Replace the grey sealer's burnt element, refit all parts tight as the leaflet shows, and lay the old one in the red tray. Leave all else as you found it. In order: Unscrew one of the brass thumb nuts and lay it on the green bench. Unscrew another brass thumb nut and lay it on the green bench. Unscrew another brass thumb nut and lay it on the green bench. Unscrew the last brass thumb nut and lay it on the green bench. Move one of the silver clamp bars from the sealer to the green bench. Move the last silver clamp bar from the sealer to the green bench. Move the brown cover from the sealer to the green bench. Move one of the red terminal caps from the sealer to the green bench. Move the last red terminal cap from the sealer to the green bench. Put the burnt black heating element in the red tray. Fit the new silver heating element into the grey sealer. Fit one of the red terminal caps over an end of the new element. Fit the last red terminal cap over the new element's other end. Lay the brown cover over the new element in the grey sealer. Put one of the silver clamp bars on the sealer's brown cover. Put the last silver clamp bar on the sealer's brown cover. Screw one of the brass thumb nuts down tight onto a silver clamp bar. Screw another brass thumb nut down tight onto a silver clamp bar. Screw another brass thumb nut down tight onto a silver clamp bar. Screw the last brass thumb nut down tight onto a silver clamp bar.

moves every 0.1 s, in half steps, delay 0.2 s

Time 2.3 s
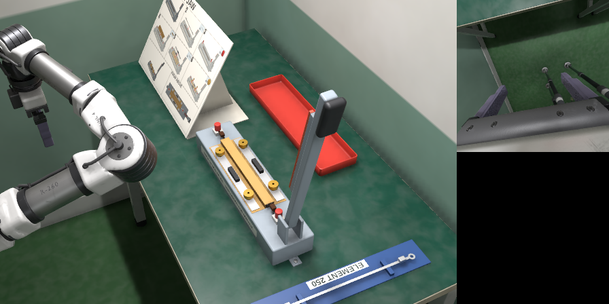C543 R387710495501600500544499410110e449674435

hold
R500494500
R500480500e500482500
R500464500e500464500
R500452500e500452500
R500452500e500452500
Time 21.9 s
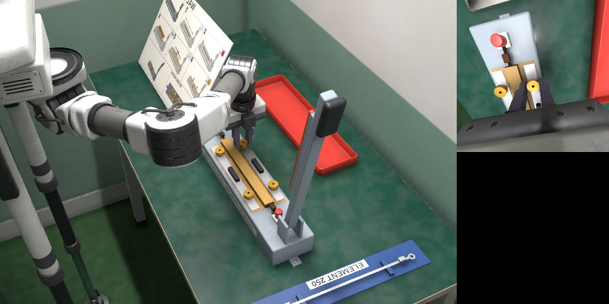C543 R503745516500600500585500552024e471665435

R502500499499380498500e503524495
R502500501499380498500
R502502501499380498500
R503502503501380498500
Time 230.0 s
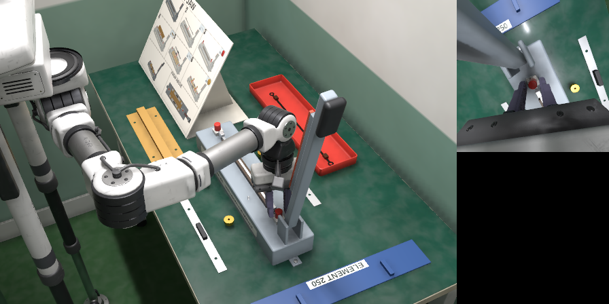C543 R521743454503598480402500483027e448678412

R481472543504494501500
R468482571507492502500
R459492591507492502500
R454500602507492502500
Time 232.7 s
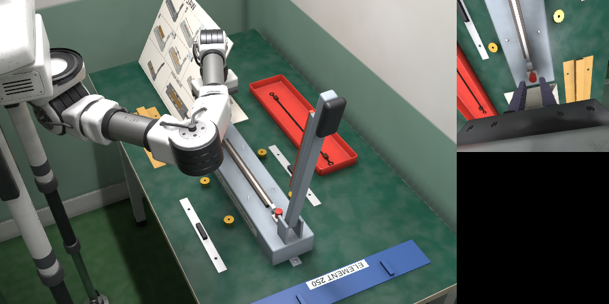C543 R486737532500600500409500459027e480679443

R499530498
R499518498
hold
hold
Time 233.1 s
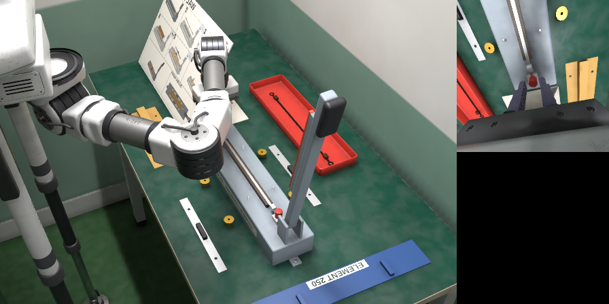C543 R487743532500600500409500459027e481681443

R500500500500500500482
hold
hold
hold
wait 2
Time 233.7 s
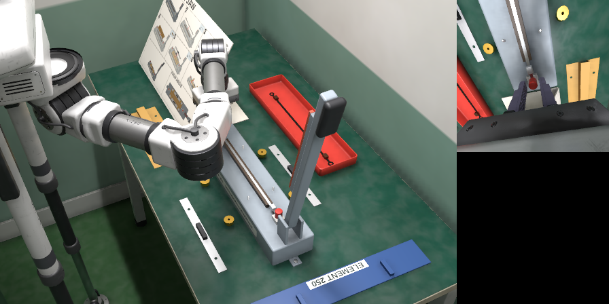C543 R487743532500600500409500459020e480682443

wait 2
R500506500
R500512500
R500516500
R500522500
hold
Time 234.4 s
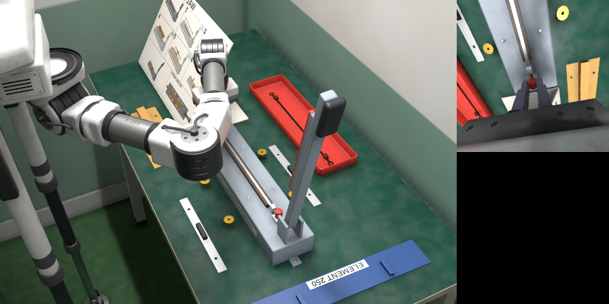C543 R487743532500600500409500459016e480682443

hold
R500516500
R500510500
R500506500
R501500502
hold
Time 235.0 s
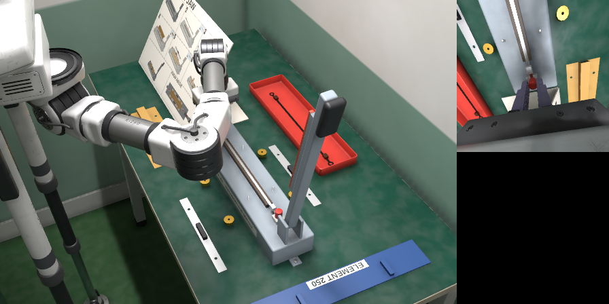C543 R487743532500600500409500459016e481682443

R501498502
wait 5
R500496500
hold
R501494502
hold
hold
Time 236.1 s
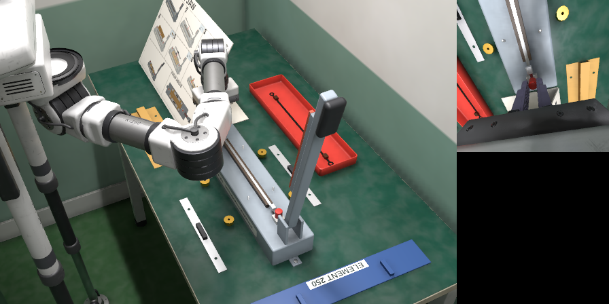C543 R487743532500600500409500459016e480681443

R500496500500500500511
R500498500
Re500506500
hold
R500502500
hold
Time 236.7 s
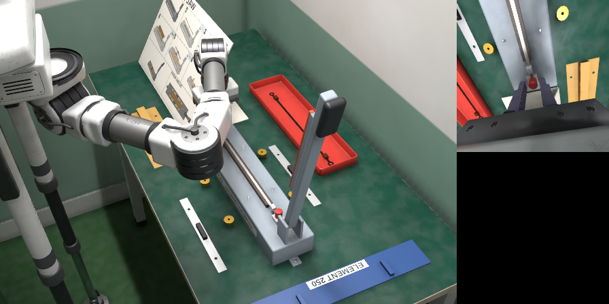C543 R487743532500600500409500459027e481682443

hold
hold
R500490500
R498480501
R483470507
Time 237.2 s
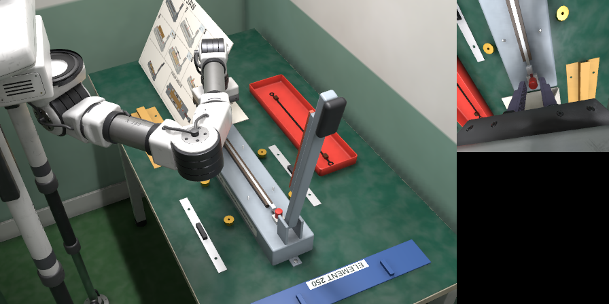C543 R487743532500600500409500459027e481682443

R462470513500500500508
R434480523
R413492531
R400498535
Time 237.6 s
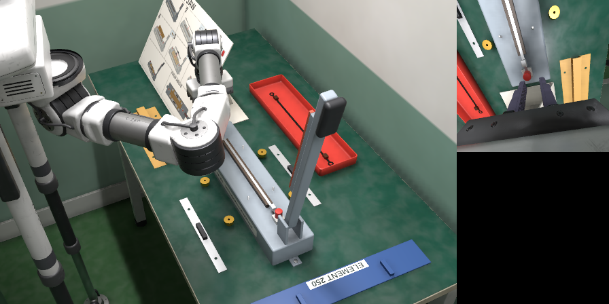C543 R482738534500600500409500459027e481679444

R398500535
R398500535501500502500
R400502535e531496574
R402514534e532504584
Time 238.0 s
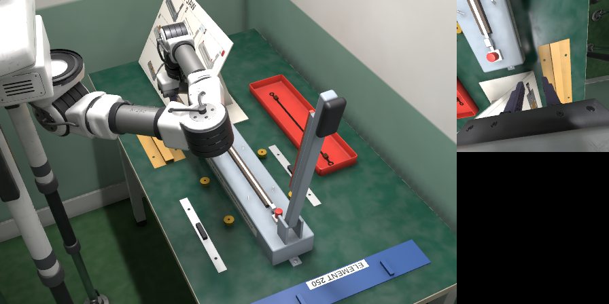C543 R462737541501600500409500459035e485676453

R411532529
R438552522
R466560514
R487552506
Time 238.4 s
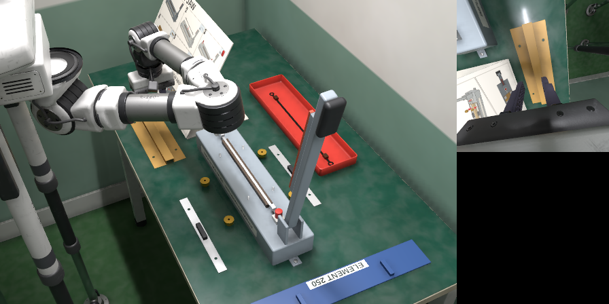C543 R443742547500600500409500459035e491676470

R496534501
R500516500
hold
hold
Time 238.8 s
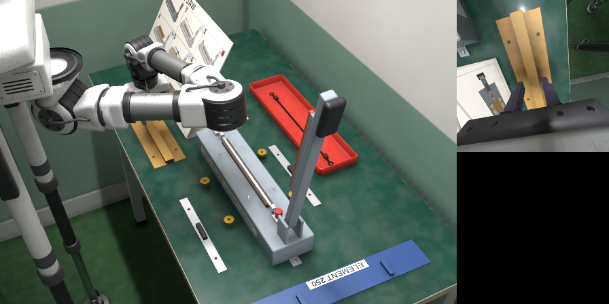C543 R440751548500600500409500459035e493681477

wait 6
R499510498
R501524498
R501540496
R501550498
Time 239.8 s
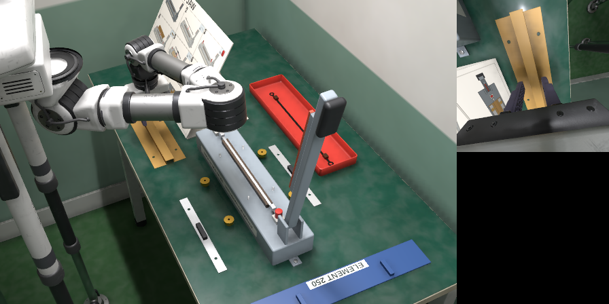C543 R440751548500600500409500459035e493681476

R501546498
R501534498
R502516499
R500506500
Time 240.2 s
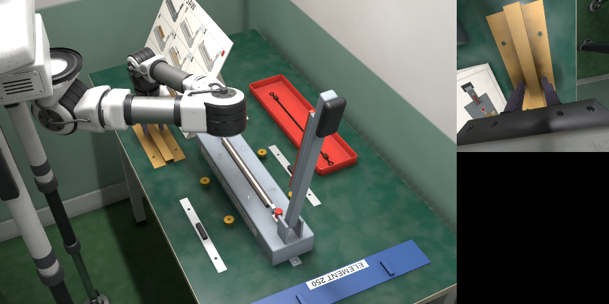C543 R441760548500600500409500459035e493686477

hold
R500500500500500500482
hold
hold
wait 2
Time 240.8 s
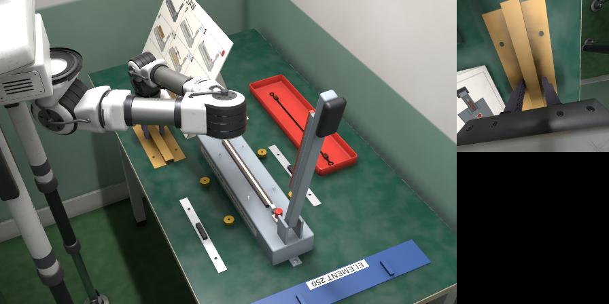C543 R441762548500600500409500459035e493687477

hold
hold
R498500501500500500492
hold
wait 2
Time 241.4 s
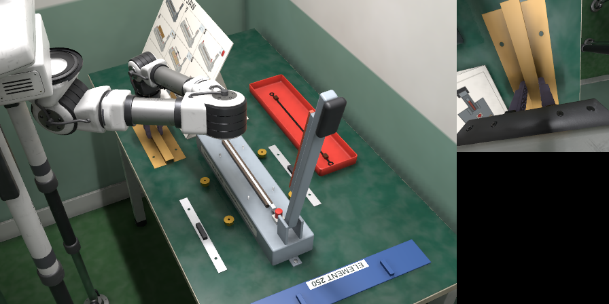C543 R441762548500600500409500459024e493687477

R500488500
R500474500
R502452501
R502438501
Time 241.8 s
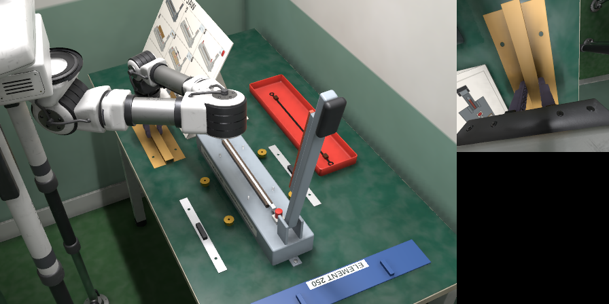C543 R441761548500600500409500459024e493687477

R502428501
R501424502
R500412500e493462491
R501400496e491458484
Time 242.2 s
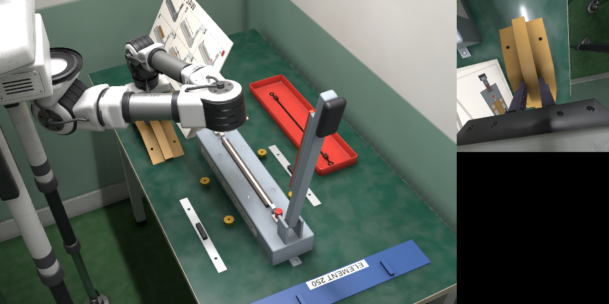C543 R441748548500600500409500459024e493680475

R516396483e485460461
R535406469e480472435
R561438450
R581472433
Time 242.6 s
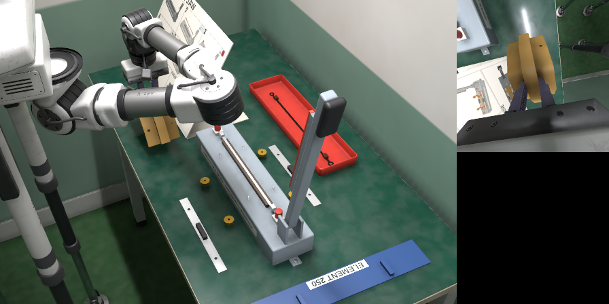C543 R443728546500600500409500458024e491671471

R590494423
R590500421500500500500
R590502423
R592502422e435514408
